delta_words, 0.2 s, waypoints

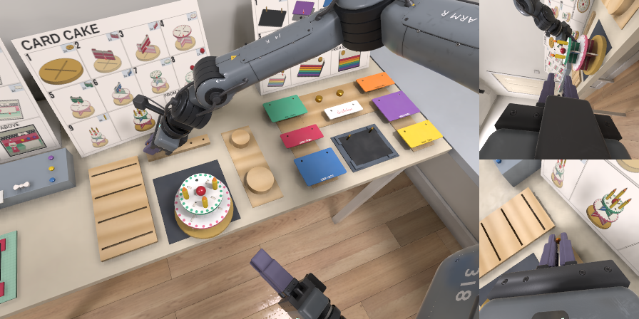R -202 610 385, -60 80 4, 7 0 100, 10. L 63 525 91, -72 1 70, 0 100 -1, 20. Base. Camera 646, 4 86 50, 100 -5 0

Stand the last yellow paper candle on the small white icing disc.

R right 3 up 18 near 3 tipaway 0 close 10 L right 0 close 1 B500500500
